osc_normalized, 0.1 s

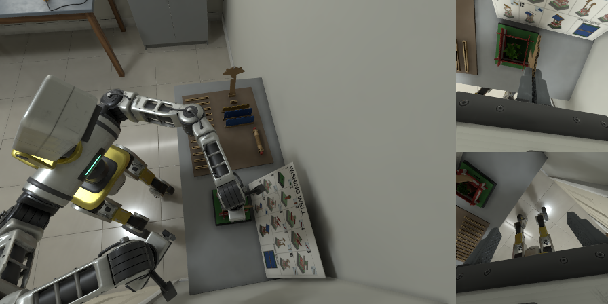R 450 -143 449, 0 0 -100, -9 -100 0, 110. L 587 97 313, 14 9 -99, 54 -84 0, 3. Base. Camera 584 -62 1123, -13 38 -92, 91 42 4

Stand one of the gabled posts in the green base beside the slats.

[0.000, 0.000, 0.000, 0.000, 0.000, 0.000, -1.00, -0.001, -0.001, -0.085, 0.000, 0.000, 0.000, 1.00, 0.000, 0.000, 0.000]
